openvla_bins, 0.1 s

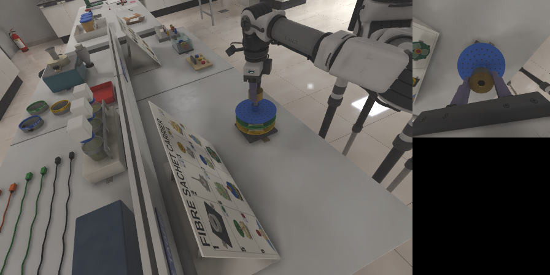R 164 -149 682, 16 69 70, 38 -70 61, 47. Base. Camera 563, -16 -70 -70

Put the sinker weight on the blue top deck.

129 132 132 128 128 128 85 128 128 128
